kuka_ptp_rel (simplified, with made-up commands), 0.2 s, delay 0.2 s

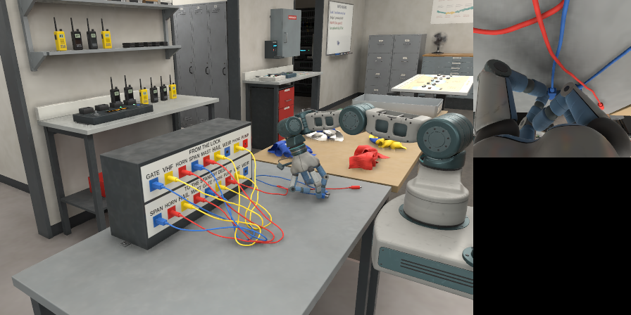R joints 86 -71 80 32 -74 97 -166, 458 -223 16, -42 -2 -91, -61 -74 30, 26, tips 0 -25 127, -23 0 98, 0 20 157, -20 0 157. Torso joints 587. Base. Camera -8 963 571, 54 -78 -31, -83 -56 -2

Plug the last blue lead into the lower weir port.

PTP_REL {A1 -4.44, A2 5.53, A3 -9.68, A4 9.67, A5 3.45, A6 -0.90, A7 -0.11}
GRIP(11.1)
